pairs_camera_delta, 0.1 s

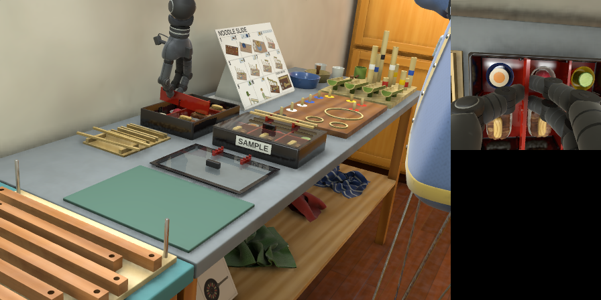R -163 -186 1639, -15 86 49, 55 -34 76, 0, tips 0 -11 176, 15 10 178, -15 10 178. Camera 520, 8 -93 -35

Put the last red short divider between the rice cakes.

position x=-1 y=+5 z=+2 thumb thumb_x=+0 thumb_y=+18 thumb_z=-9 index index_x=+0 index_y=-14 index_z=-6 middle middle_x=+0 middle_y=-14 middle_z=-6
